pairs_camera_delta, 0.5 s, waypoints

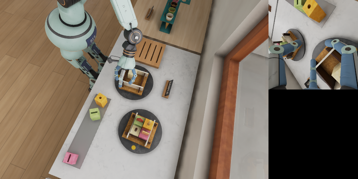R -63 -42 873, -23 85 48, 21 -44 87, 69, tips 0 -43 147, 37 21 147, -37 21 146. Base. Camera 1734, 7 -41 -91

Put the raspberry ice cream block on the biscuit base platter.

position x=-104 y=+151 z=-82 rotation rx=-0.1 ry=-1.1 rz=-1.6 grip=-1 thumb thumb_x=+0 thumb_y=+0 thumb_z=+0 index index_x=+0 index_y=+0 index_z=+0 middle middle_x=+0 middle_y=+0 middle_z=+0 | base forward=+0 left=+0 turn_left=+0.0
